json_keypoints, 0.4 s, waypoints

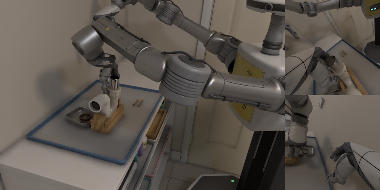R 688 -187 281, 0 1 -100, 94 35 1, 53, tips 13 16 134, 26 86 136, 6 86 136, -11 43 72. L 661 2 140, 0 -1 -100, 41 91 -1, 40, tips 14 -23 134, 26 -84 135, 7 -75 134, -11 -47 60. Camera 603 825 539, -8 -88 -46, -100 7 4
{"right": {"points": [687.6, -187.4, 400.6, 653.6, -199.4, 280.5, 722.4, -174.1, 280.8], "thumb": [13.0, 16.3, 133.8], "index": [25.5, 85.7, 135.5], "middle": [6.4, 85.9, 135.8], "ring": [-11.0, 43.3, 71.6]}, "left": {"points": [661.4, 2.3, 260.4, 673.9, 29.2, 140.3, 648.9, -25.9, 140.6], "thumb": [14.1, -23.2, 133.5], "index": [25.9, -84.4, 135.5], "middle": [7.4, -75.4, 133.7], "ring": [-11.1, -46.6, 60.4]}}

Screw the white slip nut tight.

{"right": {"points": [687.7, -185.9, 400.9, 654.0, -198.0, 280.7, 722.3, -172.7, 281.1], "thumb": [13.3, 16.4, 133.8], "index": [25.5, 85.2, 135.5], "middle": [6.4, 85.6, 135.7], "ring": [-11.1, 43.8, 69.8]}, "left": {"points": [660.0, 3.0, 259.5, 673.0, 21.1, 139.5, 647.5, -14.8, 139.4], "thumb": [9.3, -37.7, 129.9], "index": [24.5, -73.1, 133.9], "middle": [8.1, -76.0, 133.7], "ring": [-11.1, -45.4, 61.7]}}
